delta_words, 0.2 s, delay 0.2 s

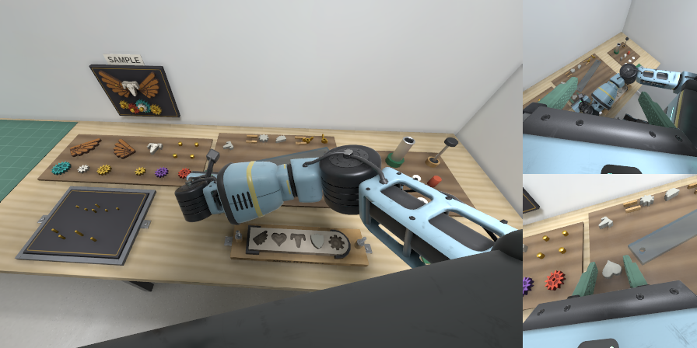R -129 497 410, 5 55 83, 100 0 -6, 47. L -117 5 206, 66 64 41, 53 0 -85, 110. Base. Head -11 51. Camera 534, 0 78 63, 100 0 0

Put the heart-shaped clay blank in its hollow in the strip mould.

R down 9 away 1 tipaway 0 L right 0 B500500500
